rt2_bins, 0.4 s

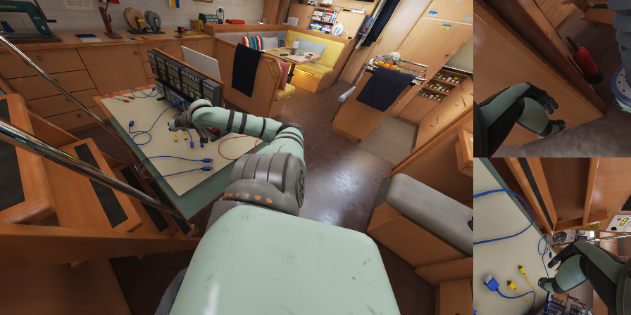R 392 -548 964, 28 -61 -74, 91 42 0, 13, tips 13 21 104, 13 57 105, 6 37 62. L 134 341 510, 0 -1 -100, -98 17 0, 22, tips 12 -22 104, 18 -57 105, 4 -57 105. Base. Head -75 44. Camera 69 -79 1380, 10 -69 -72, -96 -26 11

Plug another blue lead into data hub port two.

0 92 145 127 129 127 29 213 128 128 128 128 128 128 128 128 128 128 128 128 128 128 128 183 128 128 128 128 128 128 128 128 128 128 128 128 128 128
